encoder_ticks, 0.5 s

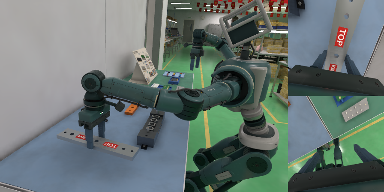R joints 128 50 -92 121 -54 101 -106, 317 -178 227, 0 0 -100, 0 -100 0, 110. L joints 85 78 -70 55 -100 102 -16, 391 669 84, -1 1 -100, -15 99 1, 56. Torso joints 261. Base. Camera -30 1109 458, 46 -83 -33, -86 -50 5
3509,2619,1002,3421,1429,3193,836,110,3012,2937,1252,2675,906,3209,1866,56,261,0,0,2048

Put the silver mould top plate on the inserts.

3509,2621,1002,3423,1428,3192,836,110,2987,3030,1269,2964,984,3231,1817,46,261,0,0,2048
